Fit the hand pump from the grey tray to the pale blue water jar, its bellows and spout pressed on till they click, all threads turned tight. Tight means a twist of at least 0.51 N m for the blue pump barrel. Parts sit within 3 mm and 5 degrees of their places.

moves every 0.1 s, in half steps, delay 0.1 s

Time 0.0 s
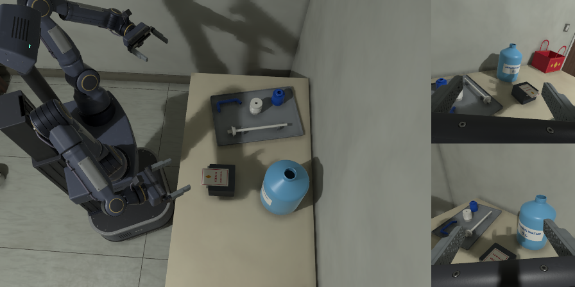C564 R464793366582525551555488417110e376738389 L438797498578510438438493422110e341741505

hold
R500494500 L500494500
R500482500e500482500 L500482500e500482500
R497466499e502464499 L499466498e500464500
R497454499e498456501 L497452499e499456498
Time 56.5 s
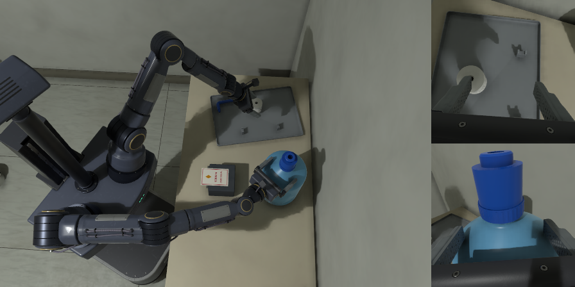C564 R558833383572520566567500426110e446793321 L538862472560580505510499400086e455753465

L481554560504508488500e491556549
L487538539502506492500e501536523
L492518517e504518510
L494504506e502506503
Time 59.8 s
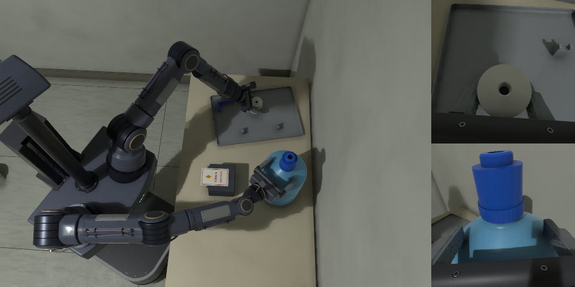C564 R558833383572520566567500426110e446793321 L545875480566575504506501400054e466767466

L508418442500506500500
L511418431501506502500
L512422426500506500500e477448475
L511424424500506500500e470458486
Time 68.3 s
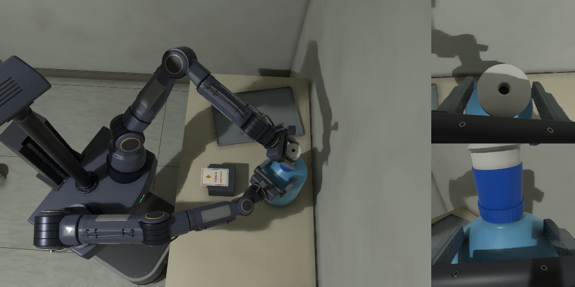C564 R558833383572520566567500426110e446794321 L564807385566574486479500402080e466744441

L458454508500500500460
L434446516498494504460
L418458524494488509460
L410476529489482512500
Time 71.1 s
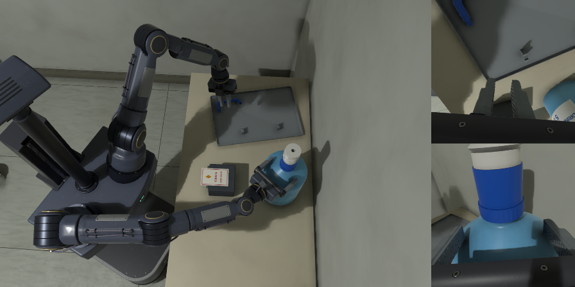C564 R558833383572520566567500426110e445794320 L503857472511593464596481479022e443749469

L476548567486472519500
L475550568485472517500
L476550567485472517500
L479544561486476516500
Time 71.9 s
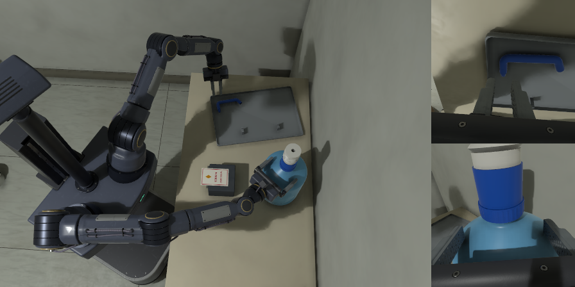C564 R558833383572520566567500426110e445794320 L496873494505587450599501513022e447774482

hold
L518498498506488501514
L536496501512474504500
L542496499513468506500
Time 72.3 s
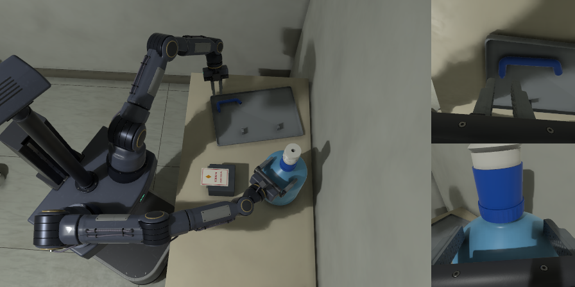C564 R558833383572520566567500426110e445794320 L499873494508588453598502519022e448772480

L542496499512468504500
L542496499514468503500
L540494500515468505500
L542496499513470506500
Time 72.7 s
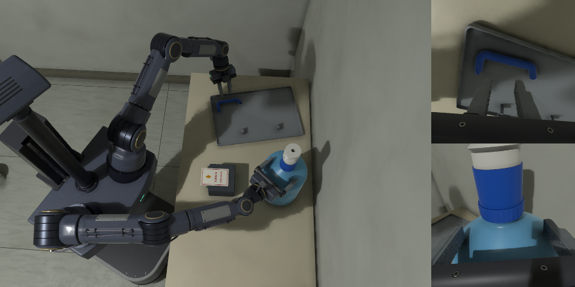C564 R558833383572520566567500426110e445794320 L509873494514593465590502543036e453768476

L542496502513470506500
L539496501512470504500
L535496499512472504500
L521496499508482502500
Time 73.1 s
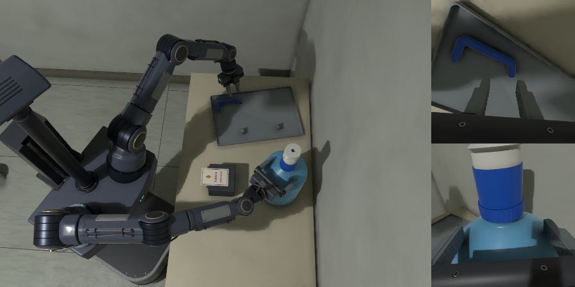C564 R558833383572520566567500426110e445794320 L518872495517596478578501563036e459766471

L504496500503494501500
hold
L497498499
L499502498
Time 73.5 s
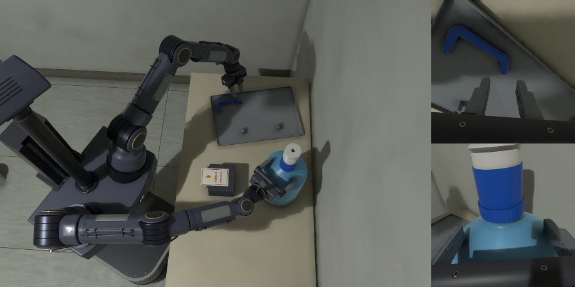C564 R558833383572520566567500426110e445794320 L520872495517597481575500567036e460766471

L506524494
L511546491
L510556489
L508550490
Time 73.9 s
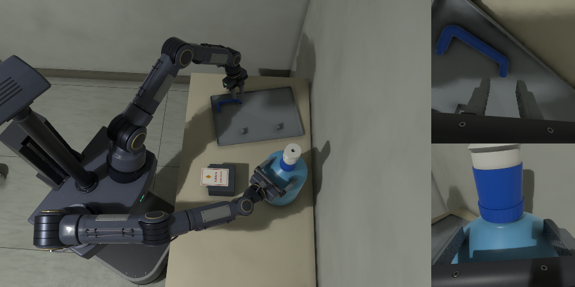C564 R558833383572520566567500426110e445794320 L522879493516597481575501566036e463772472

L505544490
L505540490
L503524493
hold
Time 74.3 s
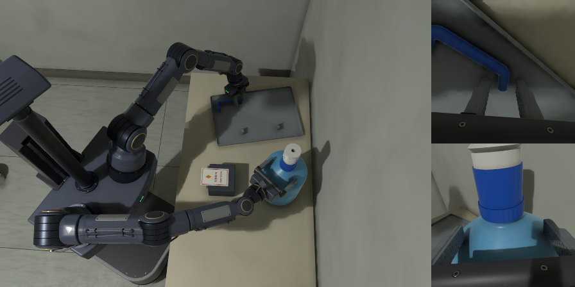C564 R558833383572520566567500426110e445794320 L524889491517597481575501566036e465778472

L497498499499500498464
hold
hold
hold
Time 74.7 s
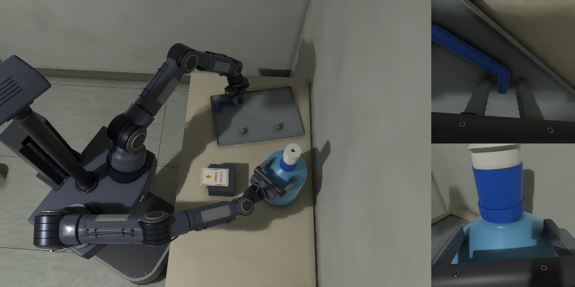C564 R558833383572520566567500426110e445794320 L523889491517596480575500566034e465778472

hold
L497498499502500499500
hold
hold
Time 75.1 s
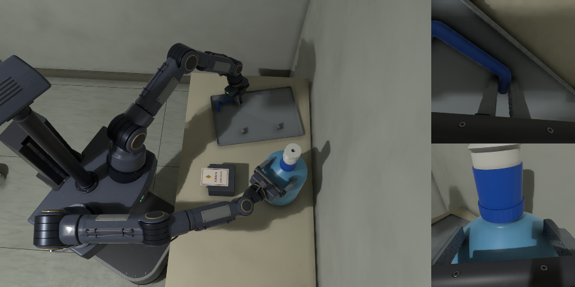C564 R558833383572520566567500426110e445794320 L523889491517597481575500566014e465778472

hold
L509494492
L519490485
L519496485
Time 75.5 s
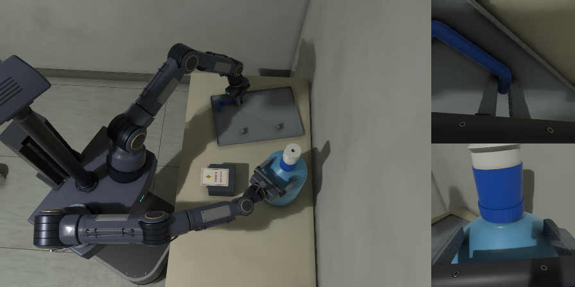C564 R558833383572520566567500426110e445794320 L526889489517597481575500566014e466778471

L512504490
hold
hold
hold
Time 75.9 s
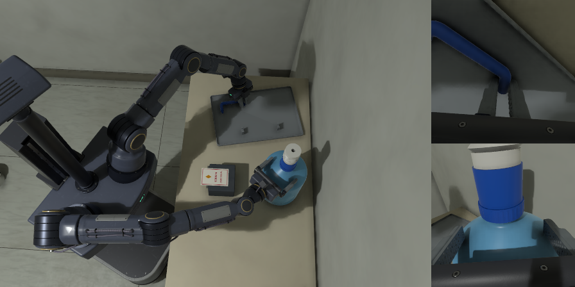C564 R558833383572520566567500426110e445794320 L527889488517597481575500566014e468779471

hold
L497498499500500500522
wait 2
L499498498
hold
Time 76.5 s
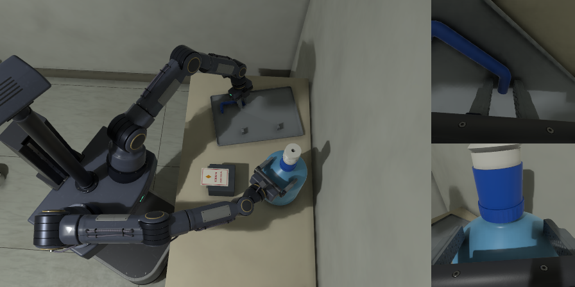C564 R558833383572520566567500426110e445794320 L527889488517597481575500566036e468779471

hold
L496494500
L482472505496508498500
L465450508493518497500
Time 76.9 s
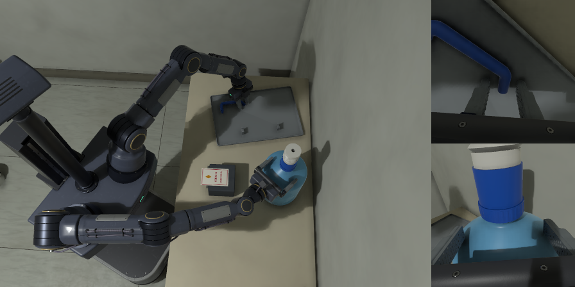C564 R558833383572520566567500426110e445794320 L527889488517596480575500566036e466778471

L452452507490526495500
L447466503487532494500
L443476503485534495500
L444476502485534495500
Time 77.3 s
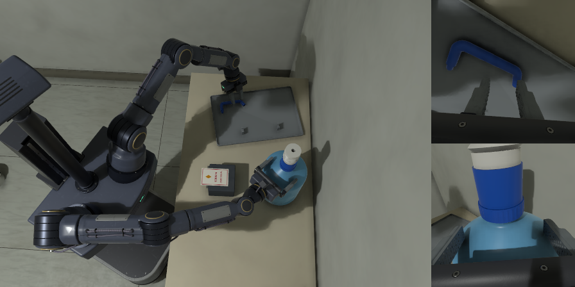C564 R558833383572520566567500426110e445794320 L517880490515594469587502549036e457773476

L443476503486536492500
L444478502486534492500
L444480502485532495500
L451480501488530496500
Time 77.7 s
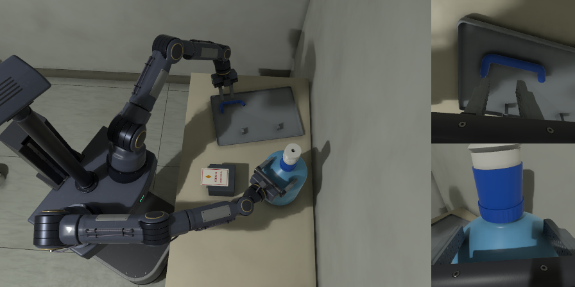C564 R558833383572520566567500426110e445794320 L505875490510589456597501524036e450773480

L469488500493518497500
L487494499497506499500
hold
hold
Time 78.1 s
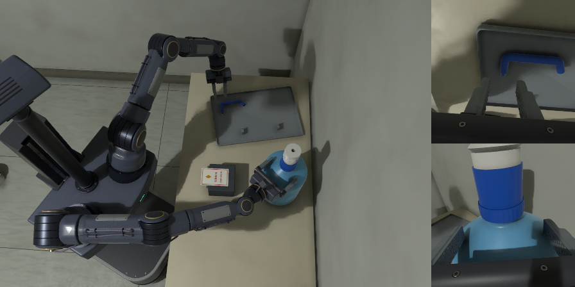C564 R558833383572520566567500426110e445794320 L500873491506587451599500513036e448773481

L504524491500504500500
L507546481500510500500
L506552475500508500500
L503546475499504498500
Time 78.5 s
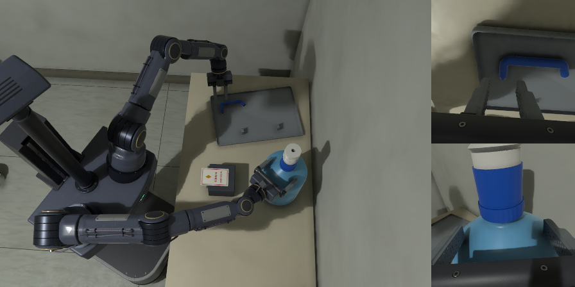C564 R558833383572520566567500426110e445794320 L501881487504587450600501508036e451779482

L498542475
L499534479
L500518488
hold
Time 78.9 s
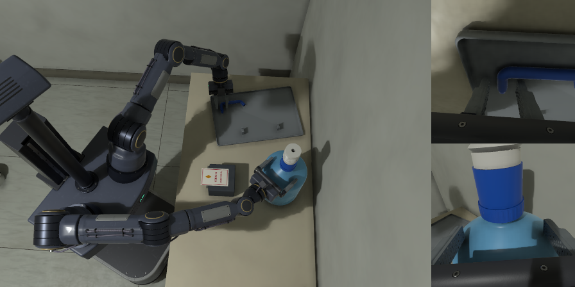C564 R558833383572520566567500426110e445794320 L501889483504586450600500507036e453783482

hold
L499500498500500500464
hold
hold
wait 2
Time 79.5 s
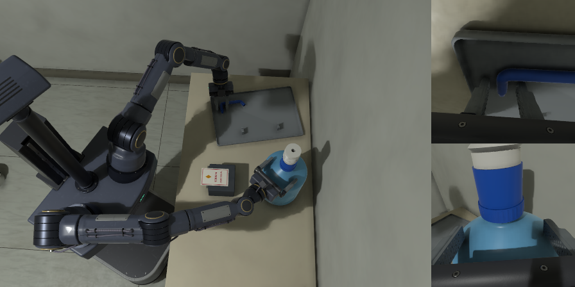C564 R558833383572520566567500426110e446794321 L501889483503586450600500507018e453783482

hold
hold
hold
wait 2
L498466497502502499500
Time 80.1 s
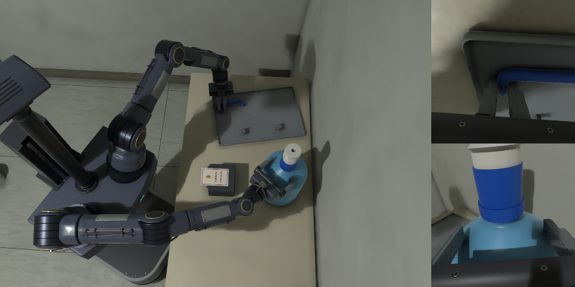C564 R558833383572520566567500426110e446794321 L501889483503586450600501507014e453783482

L500432488504506495500
L509416473510512489500
L521422458514518484500
L527428452516522480500
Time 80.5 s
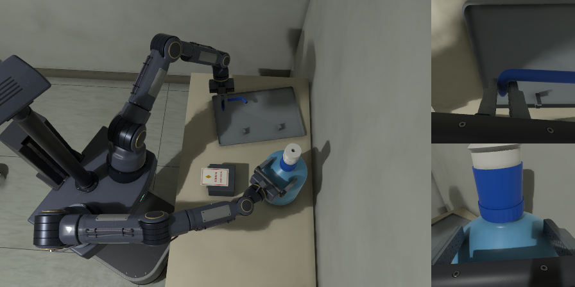C564 R558833383572520566567500426110e446794321 L505871476506590457600491496014e450767477

L529432448517524478500
L529436448517524478500
L529436448517524478500
L529434448517524478500
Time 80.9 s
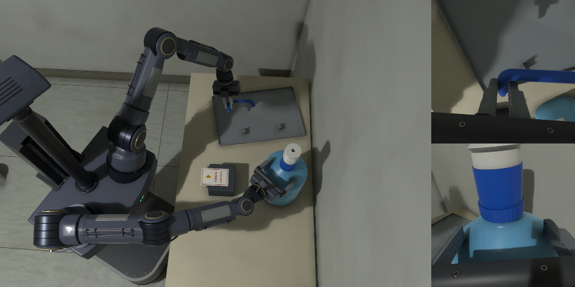C564 R558833383572520566567500426110e446794321 L511859466514593466595478479014e448752469

L529434448517524478500
L531434447517524478500
L531434447518524479500
L531434447518524479500
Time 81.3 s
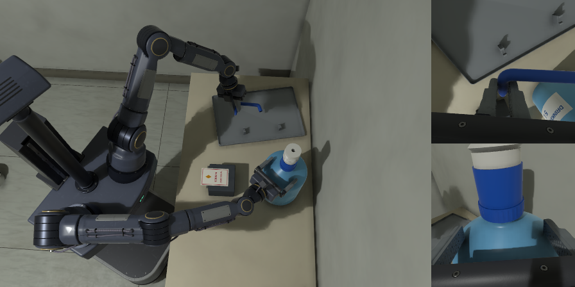C564 R558833383572520566567500426110e446794321 L519843454525594476583467455014e444740459

L529436448517524478500
L531434447517524478500
L531434447517524478500
L529432446517524478500
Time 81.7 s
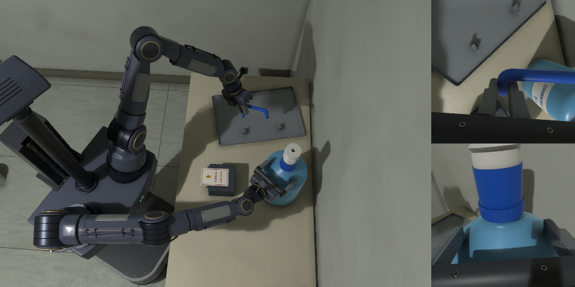C564 R558833383572520566567500426110e446794321 L527829442537591483567461436014e440732450

L529432446517524478500
L531434447517522478500
L531432447517524478500
L529432446518524477500
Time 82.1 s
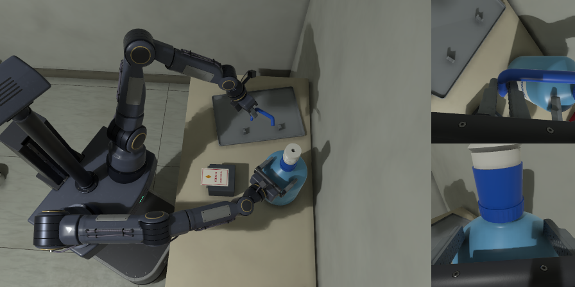C564 R558833383572520566567500426110e446794321 L533817432547587486550461423014e436727442

L529432446518524477500
L530432443517524478500
L529432446517524478500
L529432446517524478500
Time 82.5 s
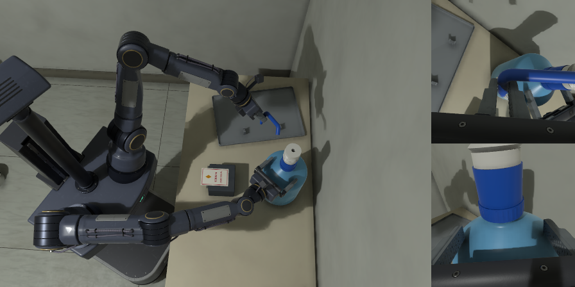C564 R558833383572520566567500426110e446794321 L541800418561579488525467409014e434725438

L529432446517522478500
L528430444517522478500
L527432445517524478500
L528438444518524477500
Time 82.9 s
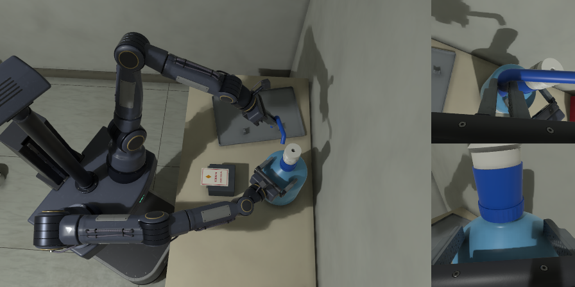C564 R558833383572520566567500426110e446794321 L547787408570570487506476403014e434724437

L527452445517524478500
L527468445517524478500
L527484445517524478500
L525504446517524478500
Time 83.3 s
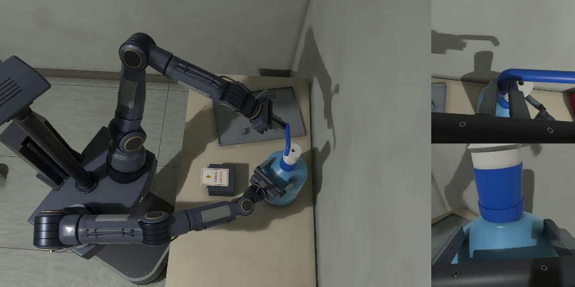C564 R558833383573520566567500426110e446794321 L555780394578559481483492402014e439726439

L523520450517522478500e543520508
L520530457515520479500
L513530465511516484500
L503518479506510491500
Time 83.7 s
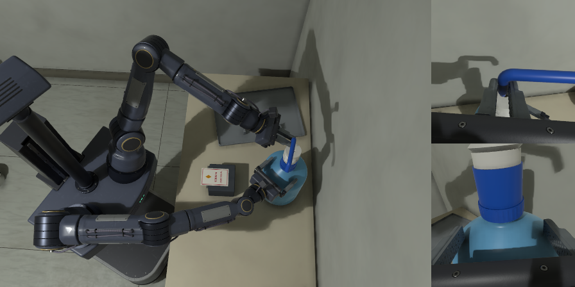C564 R558833383573520566567500426110e446794321 L560786386583551476470504405014e448730439

L498506494
hold
hold
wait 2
L496496500
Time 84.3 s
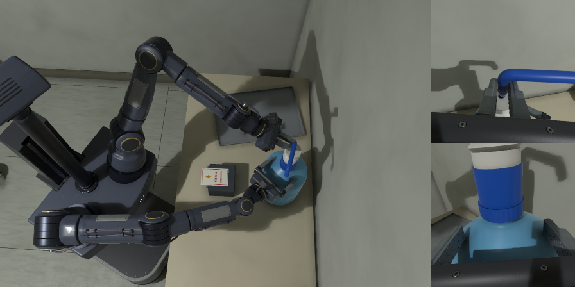C564 R558833383572520566567500426110e446794321 L560787385583550475468505405014e449730439

hold
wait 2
L497500499
L502502499502496499500
L503506498502494499500
